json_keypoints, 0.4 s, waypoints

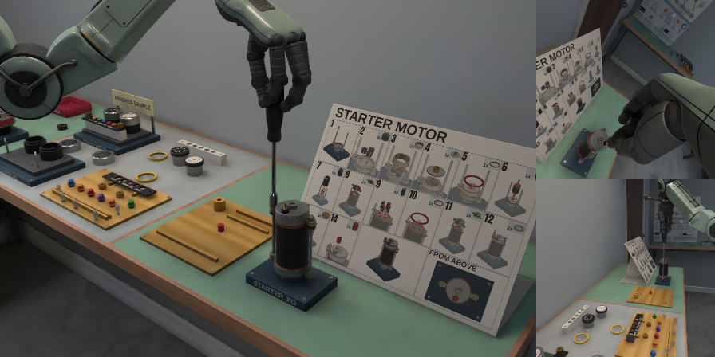R 679 148 330, 0 0 -100, 84 -55 0, 27, tips 16 40 148, 27 82 149, 5 90 150, -16 64 143. Base. Camera 764 -689 580, -10 90 -42, 99 11 -1
{"arm": {"points": [679.1, 148.0, 450.4, 659.4, 161.2, 330.5, 698.5, 135.6, 330.3], "thumb": [15.6, 40.1, 148.4], "index": [27.4, 82.0, 149.4], "middle": [5.3, 89.9, 149.6], "ring": [-15.9, 63.6, 143.4]}, "base": [0.0, 0.0, 0.000]}

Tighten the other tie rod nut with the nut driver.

{"arm": {"points": [669.4, 142.7, 450.3, 646.0, 139.9, 330.5, 691.5, 146.6, 330.2], "thumb": [15.7, 40.4, 148.4], "index": [27.3, 81.9, 149.5], "middle": [6.1, 90.5, 149.4], "ring": [-16.3, 63.4, 143.3]}, "base": [0.1, 0.0, -0.001]}
